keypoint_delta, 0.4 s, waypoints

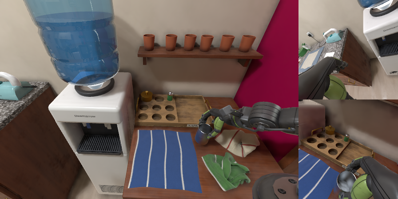R 232 452 378, -34 94 -1, -6 -2 100, 48, tips 15 14 124, 24 77 125, 6 78 125, -10 41 57, -22 41 51. L -441 299 139, 0 100 0, 47 0 -88, 96, tips 15 12 123, 21 -106 124, 4 -106 125, -13 -107 122, -28 -104 102. Base. Head -28 38. Camera 554, 0 62 79, 100 0 0

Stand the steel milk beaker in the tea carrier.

R465480537494500520505501490t501521496i499489498m500490497r500500500l501499500 L500500500500499500500500500 B500500500 E500500
